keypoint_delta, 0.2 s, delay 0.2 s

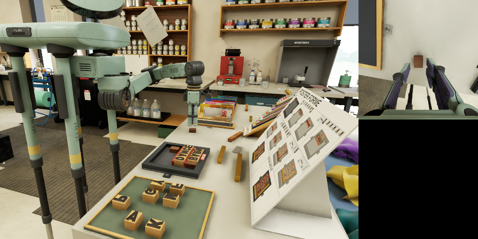R 70 314 1015, 0 100 0, -10 0 -99, 38. Base. Camera 365, 0 29 96, 100 -2 0

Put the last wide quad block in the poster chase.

R500525499
